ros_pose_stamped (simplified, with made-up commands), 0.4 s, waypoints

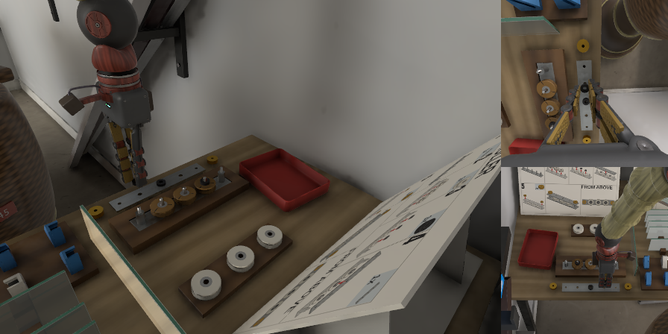R 394 166 56, -1 -1 -100, -94 34 0, 17. Camera 790 -201 418, -32 76 -56, 91 42 5
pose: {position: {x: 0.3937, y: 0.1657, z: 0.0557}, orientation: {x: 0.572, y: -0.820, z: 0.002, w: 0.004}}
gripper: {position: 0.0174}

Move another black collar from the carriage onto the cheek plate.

pose: {position: {x: 0.3928, y: 0.1663, z: 0.0274}, orientation: {x: 0.570, y: -0.821, z: -0.001, w: 0.002}}
gripper: {position: 0.0109}
